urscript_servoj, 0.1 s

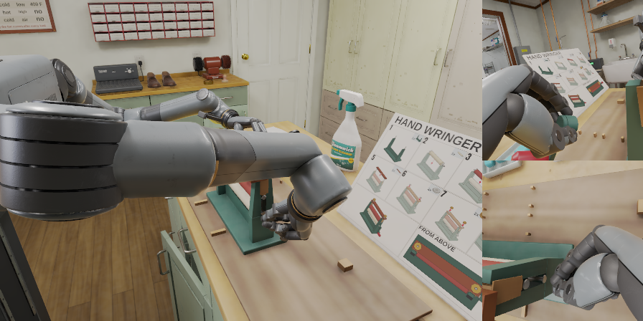R joints 81 64 -90 87 135 -58 41, 563 -131 102, -62 62 -48, 69 15 -70, 0, tips 17 43 122, 24 51 124, 6 47 123, -13 40 64. L joints 15 48 -9 106 101 -45 -21, 601 168 141, 14 -69 -71, -72 42 -55, 13, tips 18 -32 123, 25 -62 125, 6 -61 124, -13 -55 121. Torso joints 694. Base. Camera 409 -676 503, 16 89 -42, 98 -18 -2
servoj([1.4111, 1.1160, -1.5699, 1.5181, 2.3555, -1.0154, 0.7200]) # right
rq_move(255) # right
set_thumb([0.017, 0.043, 0.122]) # right
set_index([0.024, 0.051, 0.124]) # right
set_middle([0.006, 0.047, 0.123]) # right
set_ring([-0.013, 0.040, 0.064]) # right
servoj([0.2583, 0.8397, -0.1602, 1.8422, 1.7669, -0.7802, -0.3582]) # left
rq_move(220) # left
set_thumb([0.018, -0.032, 0.123]) # left
set_index([0.025, -0.062, 0.125]) # left
set_middle([0.006, -0.061, 0.124]) # left
set_ring([-0.013, -0.055, 0.121]) # left
set_torso([0.694])
set_base([0.000, 0.000, 0.0000])

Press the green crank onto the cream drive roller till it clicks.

servoj([1.4110, 1.1169, -1.5699, 1.5186, 2.3556, -1.0150, 0.7200]) # right
set_thumb([0.017, 0.044, 0.121]) # right
set_index([0.024, 0.049, 0.123]) # right
set_middle([0.006, 0.049, 0.124]) # right
set_ring([-0.013, 0.040, 0.061]) # right
servoj([0.1244, 0.9223, -0.1384, 1.9730, 1.6930, -0.6073, -0.0841]) # left
rq_move(255) # left
set_thumb([0.024, -0.071, 0.104]) # left
set_index([0.023, -0.035, 0.113]) # left
set_middle([0.006, -0.049, 0.118]) # left
set_ring([-0.013, -0.056, 0.121]) # left
set_base([0.000, 0.000, -0.0004])
